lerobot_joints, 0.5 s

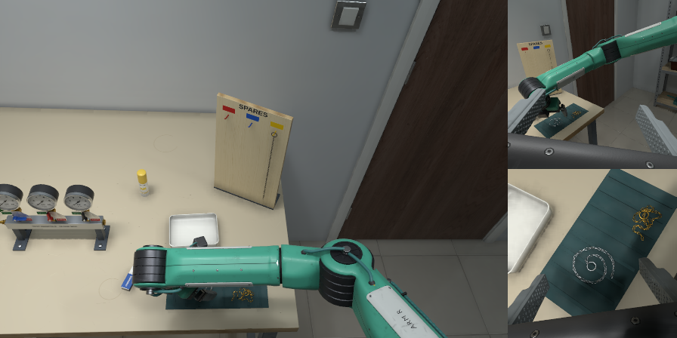R joints 68 35 -79 68 -127 103 133, 687 -384 64, -11 -49 -86, -98 20 1, 110. L joints 40 19 -21 100 -70 77 -63, 560 25 351, -18 -98 -7, -95 19 -24, 110. Torso joints 720. Camera 371 -8 1034, 31 -58 -75, -83 -55 9
{"right_j1.pos": 68.2, "right_j2.pos": 34.8, "right_j3.pos": -79.2, "right_j4.pos": 68.1, "right_j5.pos": -127.4, "right_j6.pos": 102.8, "right_j7.pos": 133.4, "right_grip.pos": 100, "left_j1.pos": 39.9, "left_j2.pos": 18.6, "left_j3.pos": -21.4, "left_j4.pos": 100.0, "left_j5.pos": -69.7, "left_j6.pos": 77.1, "left_j7.pos": -62.9, "left_grip.pos": 100, "t1.pos": 719.9}

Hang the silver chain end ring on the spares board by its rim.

{"right_j1.pos": 67.3, "right_j2.pos": 35.0, "right_j3.pos": -79.3, "right_j4.pos": 66.7, "right_j5.pos": -127.7, "right_j6.pos": 101.3, "right_j7.pos": 133.0, "right_grip.pos": 59, "left_j1.pos": 40.0, "left_j2.pos": 18.6, "left_j3.pos": -21.4, "left_j4.pos": 100.0, "left_j5.pos": -69.7, "left_j6.pos": 77.1, "left_j7.pos": -62.9, "left_grip.pos": 100, "t1.pos": 719.9}
